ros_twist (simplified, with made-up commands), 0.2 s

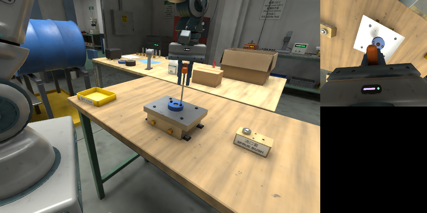R 534 60 181, 0 0 -100, -78 62 0, 17. Base. Camera 215 -352 342, 43 78 -46, 88 -47 4

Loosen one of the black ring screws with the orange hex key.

twist: {linear: {x: 0.000, y: 0.000, z: -0.024}, angular: {x: 0.00, y: 0.00, z: 0.09}}
gripper: {position: 0.000}
cmd_vel: {linear: {x: 0.000, y: 0.000}, angular: {z: 0.00}}
